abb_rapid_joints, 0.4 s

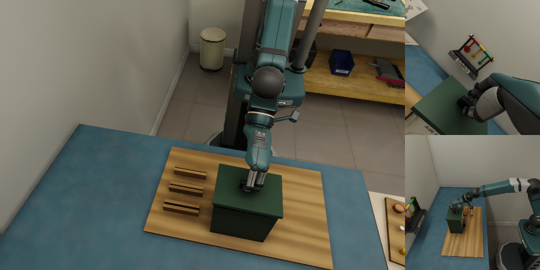R joints 5 18 90 20 -4, 710 -42 226, 25 -7 -96, 97 -2 26, 9, tips 15 34 124, 24 57 125, 6 58 125. Torso joints 528. Base. Camera 1033 -119 757, -64 -9 -76, -17 99 3
MoveAbsJ [4.8,18.0,89.9,20.1,-4.3], vmax, fine, tool0;
g_MoveTo 9.0;
Set_thumb [15.3,33.7,124.4];
Set_index [24.3,57.4,125.4];
Set_middle [6.3,57.9,125.1];
Set_torso [527.6];
Set_base [0.0,0.0,0.0];

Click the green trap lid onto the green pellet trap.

MoveAbsJ [4.5,21.8,82.7,30.3,-4.4], vmax, fine, tool0;
g_MoveTo 0.0;
Set_thumb [17.7,52.7,117.4];
Set_index [22.4,48.3,121.9];
Set_middle [5.7,50.1,121.6];
Set_base [0.2,0.0,0.0];
